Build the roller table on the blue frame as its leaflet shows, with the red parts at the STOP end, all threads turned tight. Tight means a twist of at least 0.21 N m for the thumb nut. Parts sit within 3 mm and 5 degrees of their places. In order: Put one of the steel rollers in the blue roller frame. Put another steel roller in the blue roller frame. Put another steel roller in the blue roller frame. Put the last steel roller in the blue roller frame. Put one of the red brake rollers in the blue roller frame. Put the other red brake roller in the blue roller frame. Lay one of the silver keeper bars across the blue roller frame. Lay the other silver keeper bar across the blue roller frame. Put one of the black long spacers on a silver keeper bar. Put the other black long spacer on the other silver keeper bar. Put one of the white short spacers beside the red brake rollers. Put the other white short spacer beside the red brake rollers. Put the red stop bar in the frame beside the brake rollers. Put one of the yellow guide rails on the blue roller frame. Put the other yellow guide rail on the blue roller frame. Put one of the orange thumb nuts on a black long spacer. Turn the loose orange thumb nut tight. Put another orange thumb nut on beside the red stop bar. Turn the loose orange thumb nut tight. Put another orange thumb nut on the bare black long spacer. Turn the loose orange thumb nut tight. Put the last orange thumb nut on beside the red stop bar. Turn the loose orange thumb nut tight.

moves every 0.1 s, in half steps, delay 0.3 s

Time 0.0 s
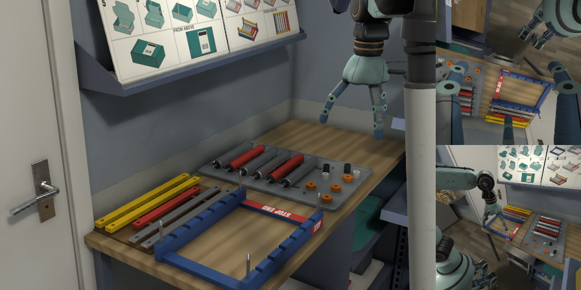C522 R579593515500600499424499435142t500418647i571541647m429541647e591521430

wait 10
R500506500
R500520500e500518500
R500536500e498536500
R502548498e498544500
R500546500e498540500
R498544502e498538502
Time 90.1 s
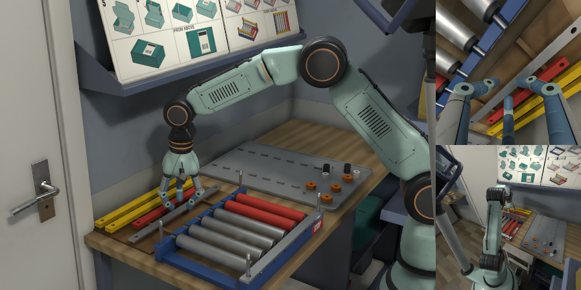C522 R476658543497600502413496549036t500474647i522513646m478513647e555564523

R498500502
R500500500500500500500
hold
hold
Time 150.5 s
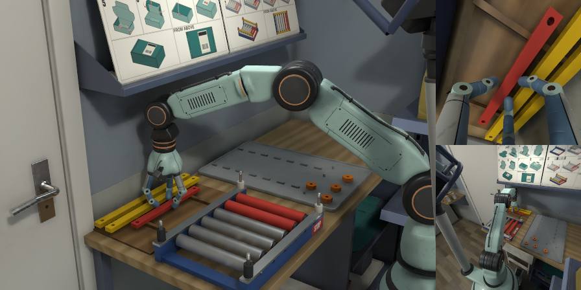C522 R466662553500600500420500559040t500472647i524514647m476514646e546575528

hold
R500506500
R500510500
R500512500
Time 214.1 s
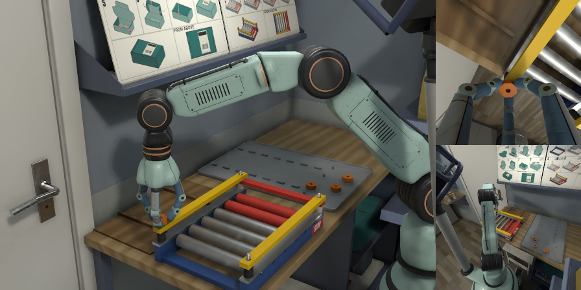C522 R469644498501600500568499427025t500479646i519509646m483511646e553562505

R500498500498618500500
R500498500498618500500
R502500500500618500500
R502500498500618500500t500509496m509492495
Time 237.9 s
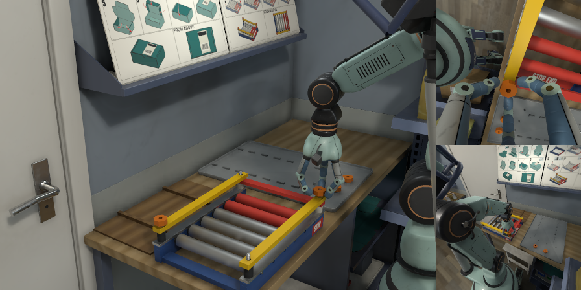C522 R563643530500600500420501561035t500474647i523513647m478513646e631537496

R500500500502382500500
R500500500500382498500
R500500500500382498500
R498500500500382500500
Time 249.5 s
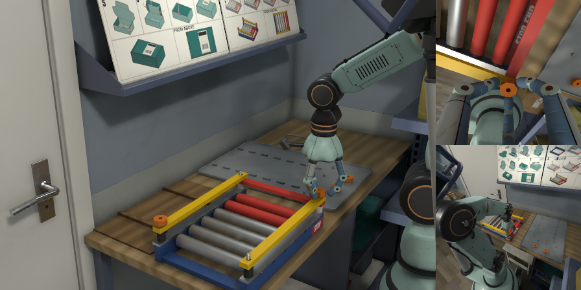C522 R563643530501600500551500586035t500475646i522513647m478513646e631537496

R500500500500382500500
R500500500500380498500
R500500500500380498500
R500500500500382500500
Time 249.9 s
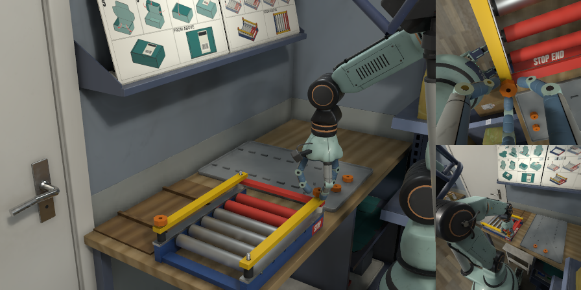C522 R563643530500600500466500594036t500475646i522513647m478513646e631537496

R500500500500382500500
R500500500500384500500
R500500500500382500500
R500500500500380500500
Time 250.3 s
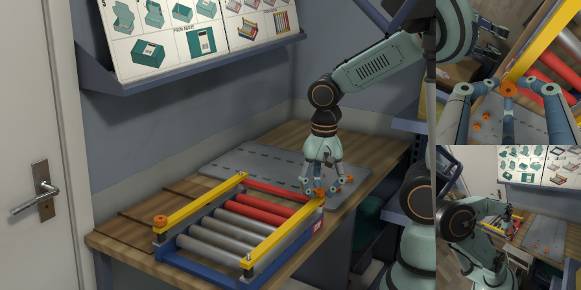C522 R563643530500600500409500542036t500475646i522513647m478513646e631537496

R500500500500380498500
R500500500500382498500
R500500500500384500500
R500500500500382500500
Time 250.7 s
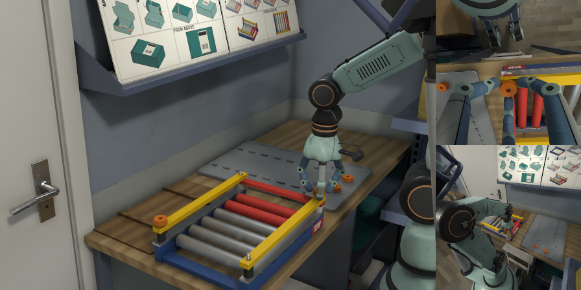C522 R563643530500600500411500455036t500475646i522513647m478513646e631537496

R500500500500382500500
R500500500500382500500
R500500500500380500500t500504500i496497500m504498500
R500500500500380500500
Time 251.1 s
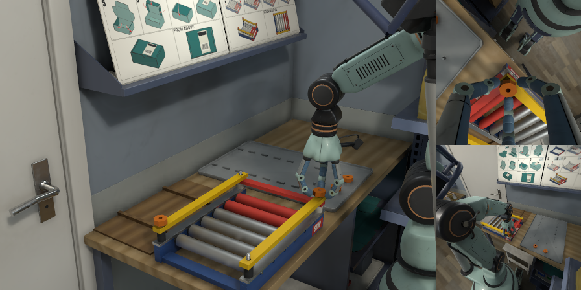C522 R563643530500600499489499401036t500475646i522513647m478513646e631537496

R500500500500390500500t500504500i496497500
R500500500500432500500t500499500i496498500m504497500
R500500500500476502500t500503499i496498498m502498499
Rt500507497i492495496m507496496
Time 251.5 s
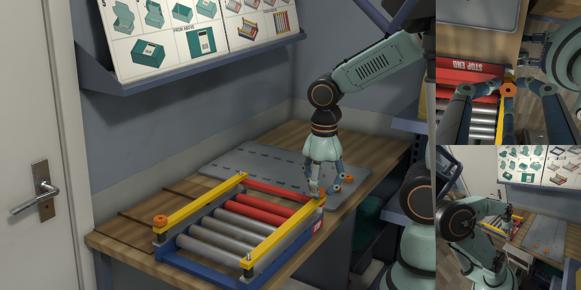C522 R563643530501600499562499421030t500477647i520511647m480512646e631537496

R500500500500500500500t500510496i488493493m511494494
R500500500500508498500t500508497i490494495m510495495
R500500500500550500500m509496496
R500500500500594500500
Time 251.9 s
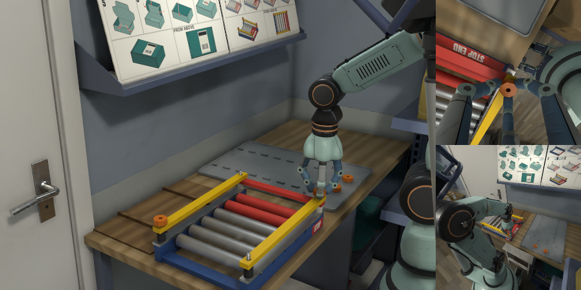C522 R563643530500600499576500436026t500479646i518511646m482510646e631537496

R502498500500616500500i489494495m509495496
R500500500500618500500t500508496i488494494m510494495
R500500500500620500500
R502498500500620500500
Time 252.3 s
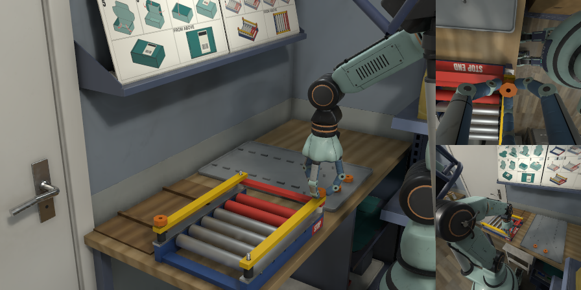C522 R563643530500600499528499404026t500479646i518510646m482510646e631537496

R500500500500620500500t500508497
R500500500500618500500
R500498500500618500500
R500498500500618500500
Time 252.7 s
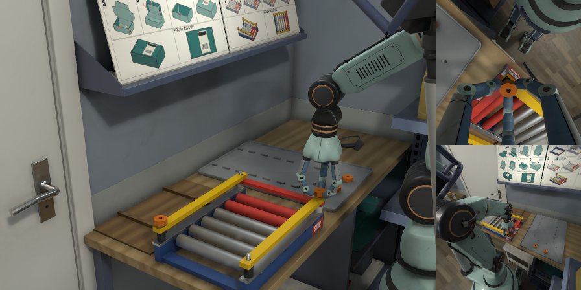C522 R563643530500600500443500418025t500479645i518511646m482510645e631537496

R500500500500618500500
R500500500500618500500
R500498500500620502500
R500498500500620502500
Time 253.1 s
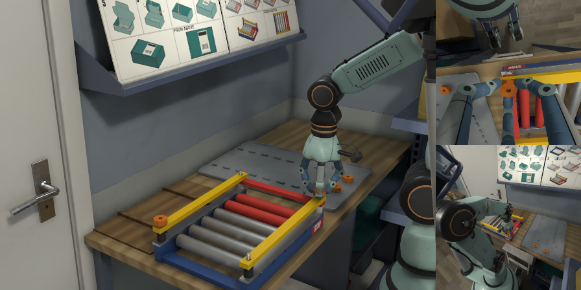C522 R563643530501600500400501492025t500479646i518511646m482510645e631537497

R500500500500620500500
R500500500500618500500
R500498500500620500500
R500498500500618502500i489494495m511496496
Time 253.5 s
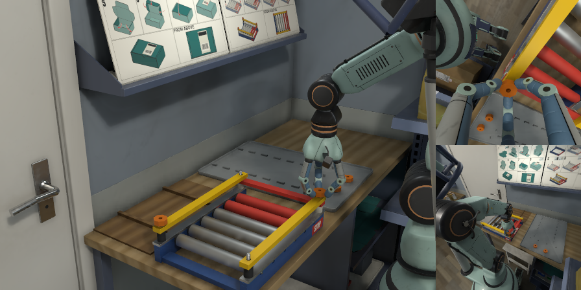C522 R563643530501600500432501573025t500479646i518510646m482510645e630537497

R500500500500618502500
R500500500500620500500
R500500500500620500500
R500500500500618500500
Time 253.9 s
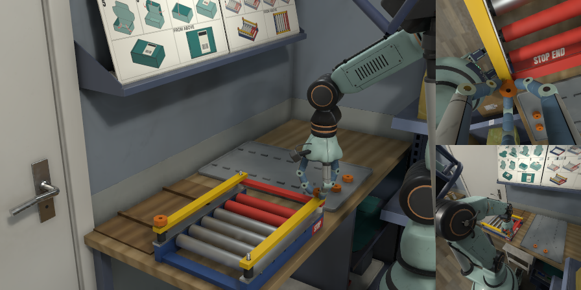C522 R564643530500600499514500599026t500479646i518510646m482510646e630537496

R500500500500618500500
R500500500500616500500
R500500500500616500500
R500500500500612500500t500506498i491496496m507496497
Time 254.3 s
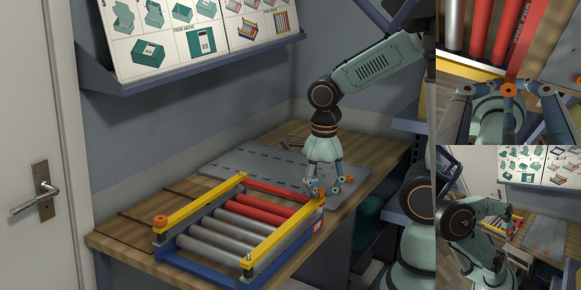C522 R564644530501600499586500550025t500479646i518510646m482510646e630537496

R500500500500574500500t500502499i497499499m503499499
R500500500500530500500t500499500i501501500m499501500
R500500500500506500500t500497500i502501500m497502500
R500500500500488500500i502501500m498501500
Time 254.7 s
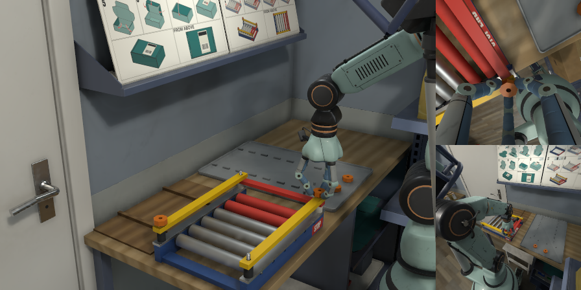C522 R563644530500600499598500482026t500479646i518510646m482510646e630537496

R500500500500446500500
R500500500500404500500
R500500500500386500500i501501500m499501500
R500500500500382500500i501501500
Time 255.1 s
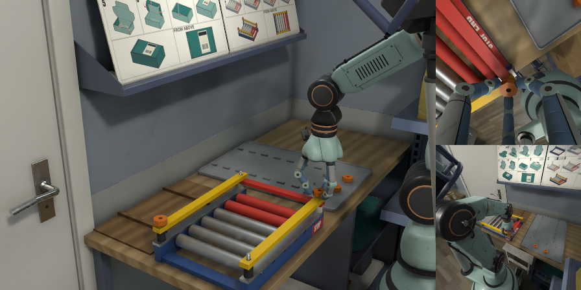C522 R563643530500600499600500493031t500476646i521512646m480512646e630537496

R500500500500382500500
R500500502500382500500t500499500m499500500
R500500502500382500500m499500500
R500500500500382500500t500499501i501500500
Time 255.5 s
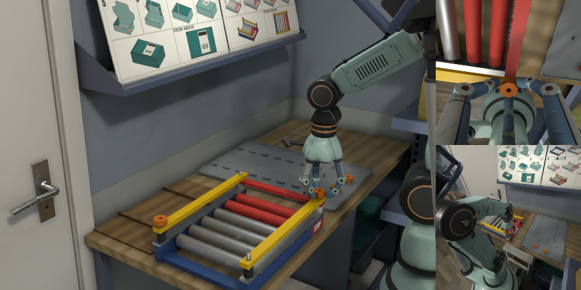C522 R563644530501600499570500572033t500476646i522513646m479513646e630537497

R500500498500380500500m499500501
R500500500500382500500
R500500500500380500500
R500500500500382500500
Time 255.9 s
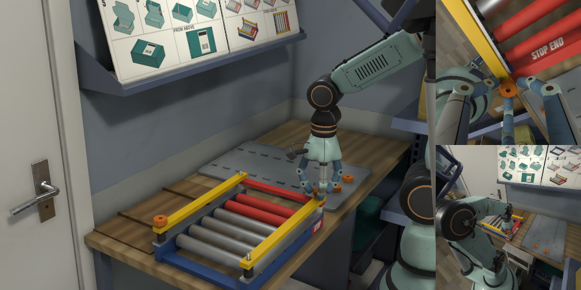C522 R563644530501600500499500600035t500475646i522513647m478513646e630537497

R500500500500382500500
R500500500500382500500
R500500500500382500500
R500500500500380498500
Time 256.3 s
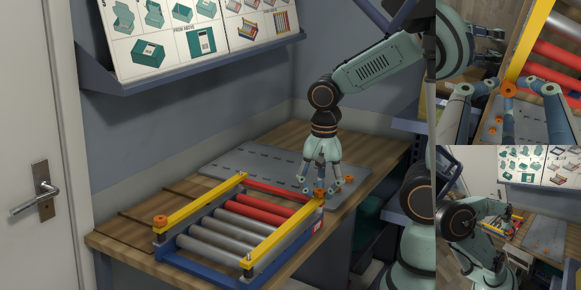C522 R563643530500600500415500553035t500475647i523513647m478513647e631537497

R500500500500382498500
R500500500500382500500
R500500500500382500500
R500500500500380500500
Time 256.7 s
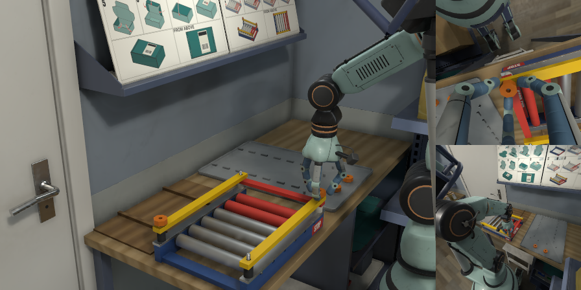C522 R563643530501600500403501477035t500475647i523513647m478513647e631537496

R500500500500380500500
R500500500500382500500
R502500500500382500500
R500500500500382500500t500506500i496498500m505497500
